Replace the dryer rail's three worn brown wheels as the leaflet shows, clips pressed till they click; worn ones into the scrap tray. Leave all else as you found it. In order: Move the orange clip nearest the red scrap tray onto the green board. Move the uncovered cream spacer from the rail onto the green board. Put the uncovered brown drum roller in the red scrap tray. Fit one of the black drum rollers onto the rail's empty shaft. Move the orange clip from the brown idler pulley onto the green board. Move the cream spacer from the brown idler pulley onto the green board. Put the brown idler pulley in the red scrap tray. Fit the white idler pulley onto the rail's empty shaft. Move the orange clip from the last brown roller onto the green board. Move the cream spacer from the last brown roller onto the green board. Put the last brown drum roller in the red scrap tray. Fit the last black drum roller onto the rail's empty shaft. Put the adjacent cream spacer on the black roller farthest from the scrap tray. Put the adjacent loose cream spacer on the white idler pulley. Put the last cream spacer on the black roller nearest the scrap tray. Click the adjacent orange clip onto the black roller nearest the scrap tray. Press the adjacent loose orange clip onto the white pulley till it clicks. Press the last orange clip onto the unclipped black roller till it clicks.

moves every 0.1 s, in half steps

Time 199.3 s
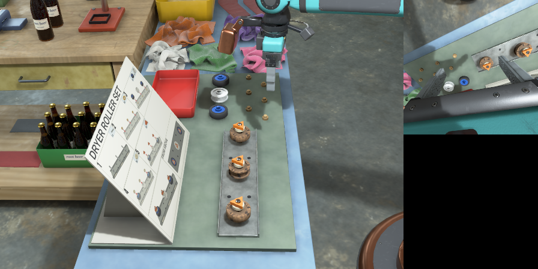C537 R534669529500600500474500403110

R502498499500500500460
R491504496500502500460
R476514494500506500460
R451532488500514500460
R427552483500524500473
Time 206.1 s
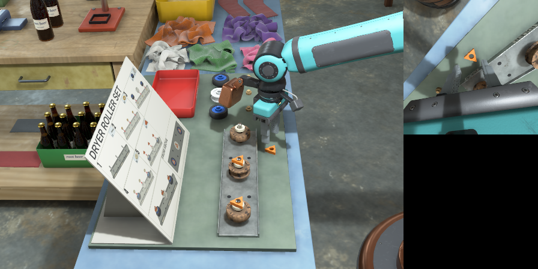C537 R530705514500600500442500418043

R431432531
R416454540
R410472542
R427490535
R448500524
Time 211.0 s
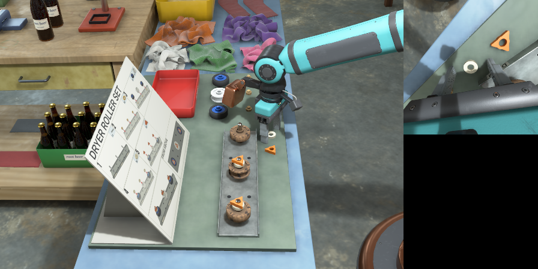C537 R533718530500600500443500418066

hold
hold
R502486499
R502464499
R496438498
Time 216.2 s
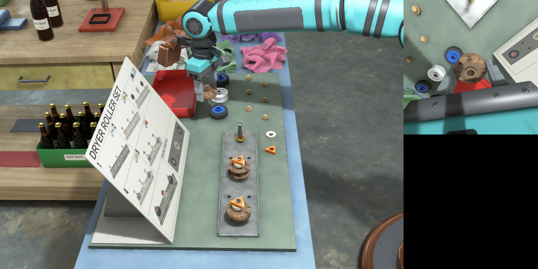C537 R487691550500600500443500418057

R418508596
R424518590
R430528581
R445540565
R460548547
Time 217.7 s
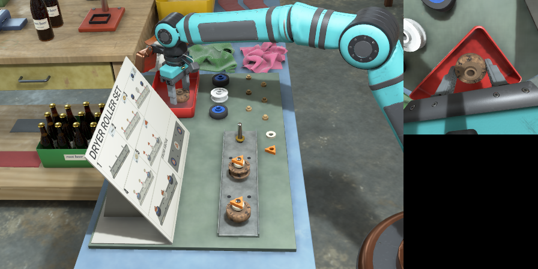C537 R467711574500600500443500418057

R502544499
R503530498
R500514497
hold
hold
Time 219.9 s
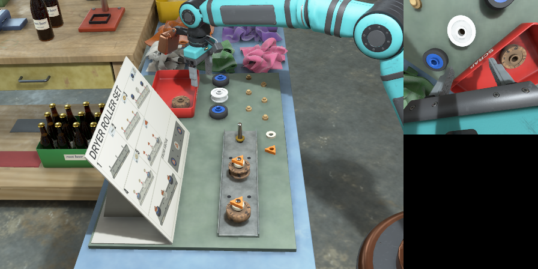C537 R486704593500600500443500418072

R581500578
R569506564
R548514544
R530518525
R514514510
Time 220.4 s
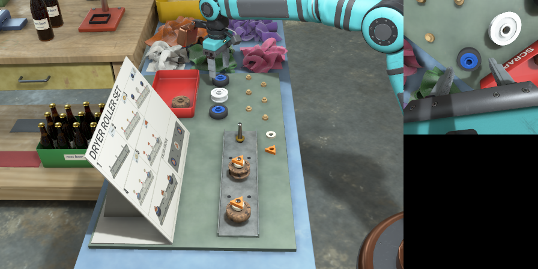C537 R500706607500600500443500418072

hold
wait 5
R500496497
hold
hold
R498518497
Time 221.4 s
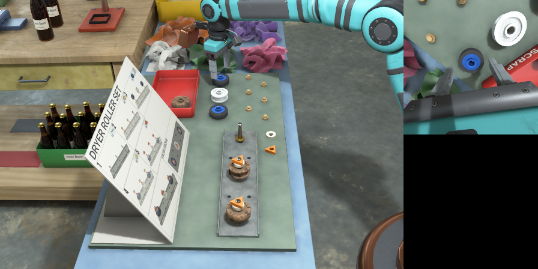C537 R500707607500600500443500418072

R498538497
R498552497
R499546498
R500528497
hold
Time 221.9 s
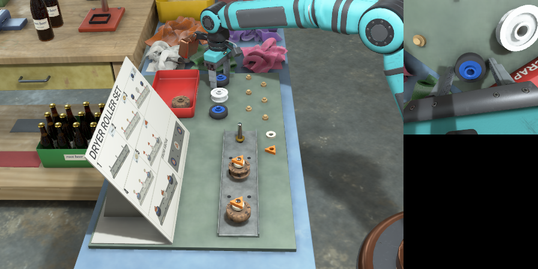C537 R500717607500600500443500418072

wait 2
R502496499500500500460
R502496499500500500460
R502496499500500500460
R502496496500500500490
R502498496501500502490
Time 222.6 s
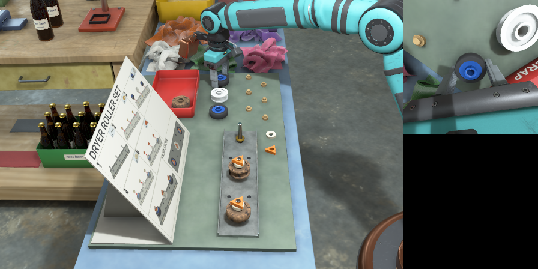C537 R500717607500600500443500418057

R500498497501500502490
hold
hold
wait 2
R502478499
R502458499
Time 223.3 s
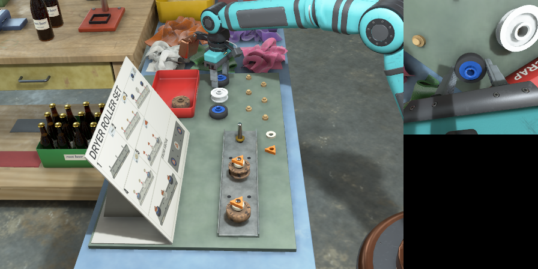C537 R500717607500600500443500418057

R504430495500500500500
R502416489
R504418471
R506428452
R509444423
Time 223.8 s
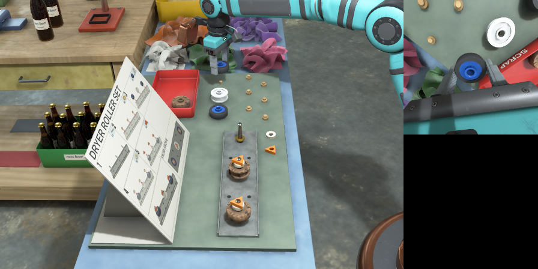C537 R500701603500600500443500418057

R515454399
R517470381
R518480373
R517490371
R518494368
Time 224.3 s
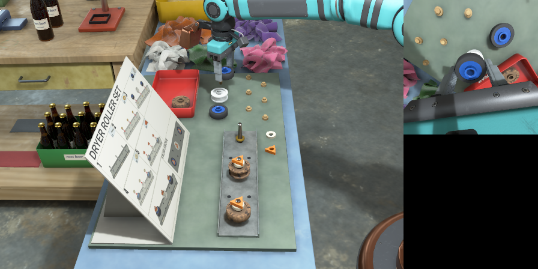C537 R503695579500600501443500418057

R518496368
R518496368
R518496368
R518496368
R518496368
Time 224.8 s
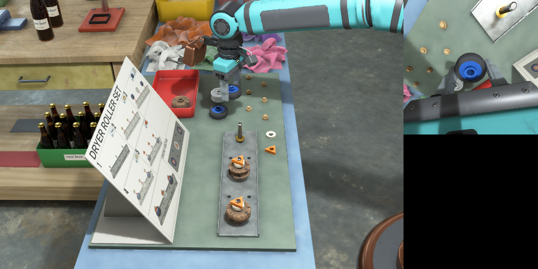C537 R507695550500600501443500418057

R517498371
R515498382
R515498399
R512502426
R507504451
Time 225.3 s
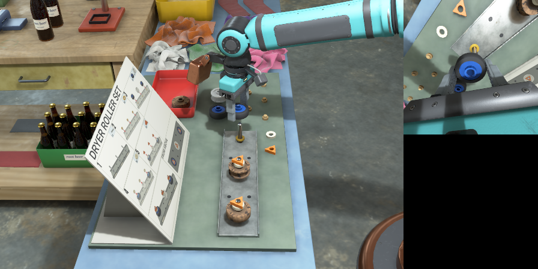C537 R510695526500600501443500418057

R504506475
hold
hold
hold
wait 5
R500512500
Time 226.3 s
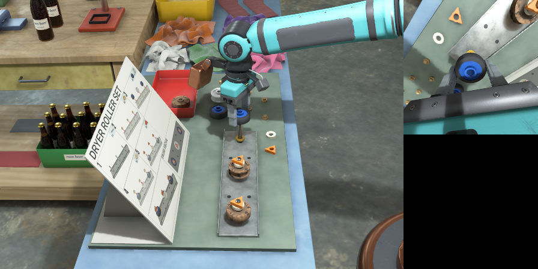C537 R510696523500600500443500418057

R500528503
R500544503
R500552500
R502552499
R502550499
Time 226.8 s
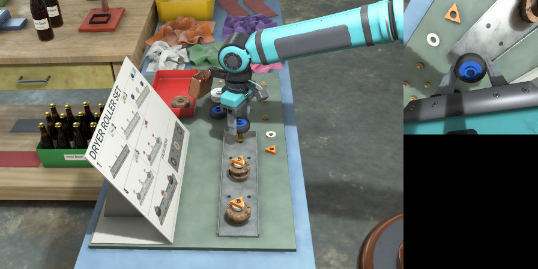C537 R510706523500600500443500418057

R500540500
R500528500
hold
hold
hold
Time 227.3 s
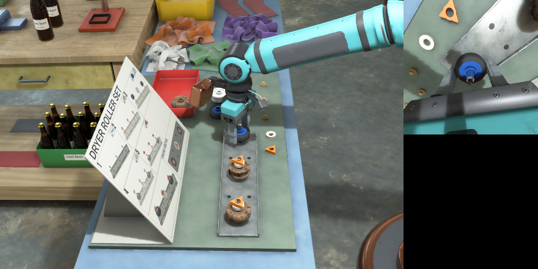C537 R510712523500600500443500418057

R501500502500500500515
hold
hold
R502496499
R503492498
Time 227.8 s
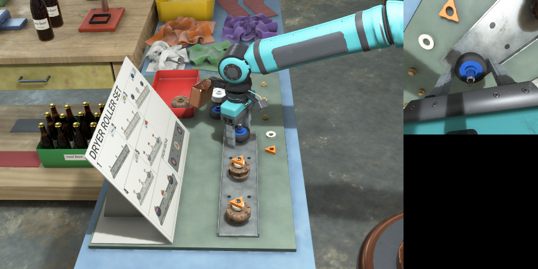C537 R510712524500600500443500418072

R502476499
R502456499
R502434499
R502422496
R501430487
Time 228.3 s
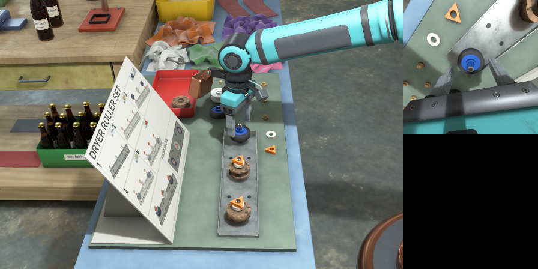C537 R510702524500600500443500418072

R499448471
R497472436
R493486403
R493494378
R493496371
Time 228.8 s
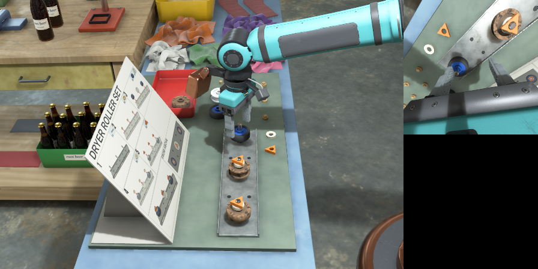C537 R509696509500600500443500418072

R493498378
R493500395
R495508423
R497512451
R500512476
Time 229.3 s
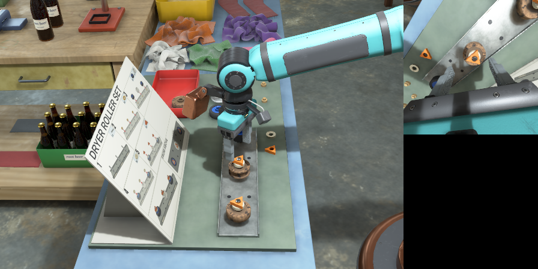C537 R507697488500600501443501418072

hold
hold
hold
R504508499498502501471
R506518501
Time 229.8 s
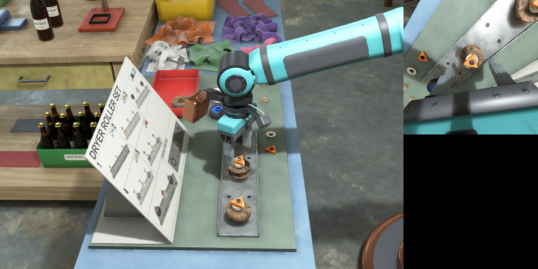C537 R507698487500600500443500418062

R506524501
R503520500
R502514499
hold
hold
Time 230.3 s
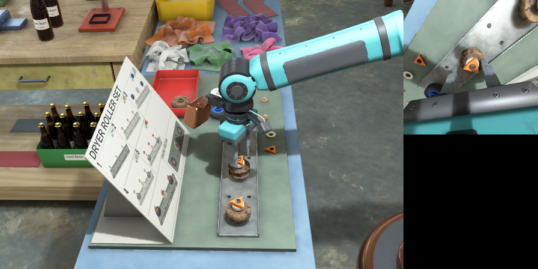C537 R507703487500600500442499418043

R503498500
hold
R503498500500500500460
R503496500500500500460
R503496500500500500460
R503496500500500500490
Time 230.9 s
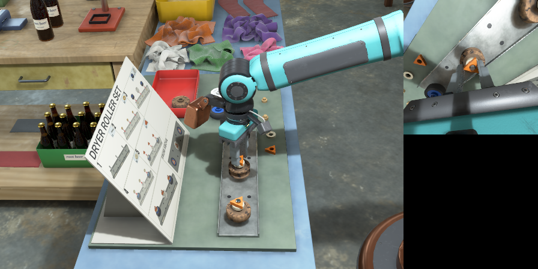C537 R508703487500600500442500418028

R503498500500500500490
R503498500500500500490
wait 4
R503478500
R503460500
R504442499
R508444497
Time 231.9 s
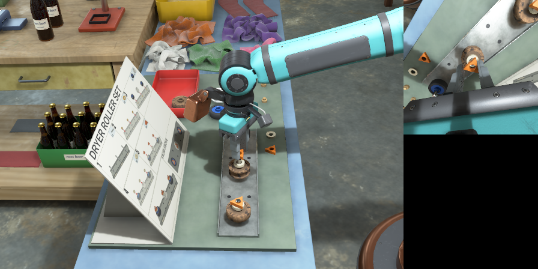C537 R508696487500600500442500418028

R524458488
R547478476
R569500466
R581518459
R578536462
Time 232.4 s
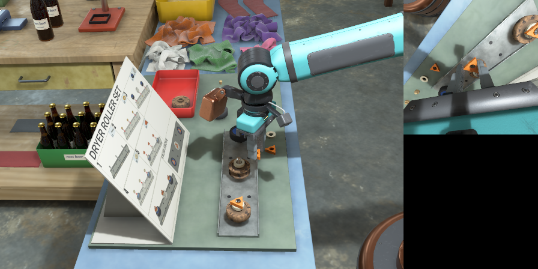C537 R520695481500600500442500418028

R567552467
R550570474
R536582482
R522584489
R512574496
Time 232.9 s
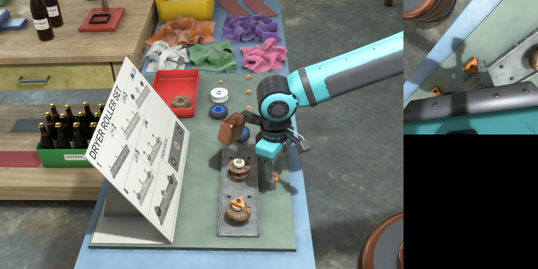C537 R528711476500600500442500418028

R504554499
R503534500
R503518500
hold
hold
